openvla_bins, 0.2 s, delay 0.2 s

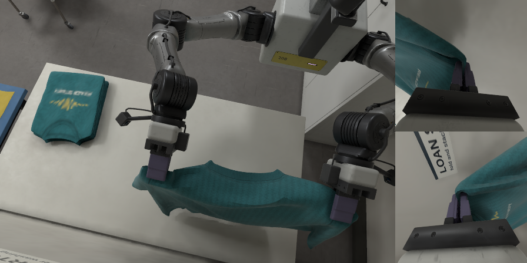R -83 86 509, -21 98 4, 5 -3 100, 3. L 286 166 495, -21 98 4, -4 3 -100, 3. Base. Camera 1138, 3 -34 -94

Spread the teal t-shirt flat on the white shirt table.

128 127 125 128 128 128 0 128 127 125 128 128 128 0 128 128 128
